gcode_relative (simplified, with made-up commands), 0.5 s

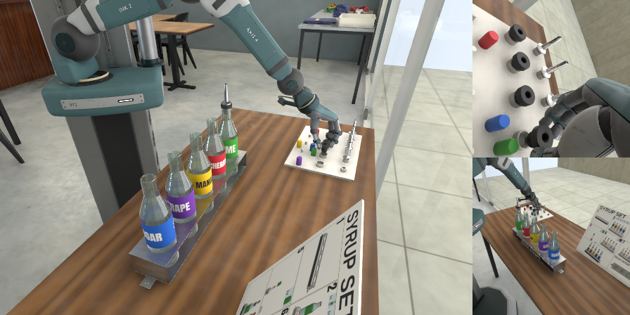R 235 682 58, 27 6 -96, -8 100 3, 22, tips 15 28 124, 24 66 126, 6 64 125. Base. Camera 935 236 506, -82 18 -54, 22 97 -1

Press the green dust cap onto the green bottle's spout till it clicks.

G91 G1 X41.6 Y-33.1 Z2.1 A-2.7 B0.5 C-4.1 S7.4
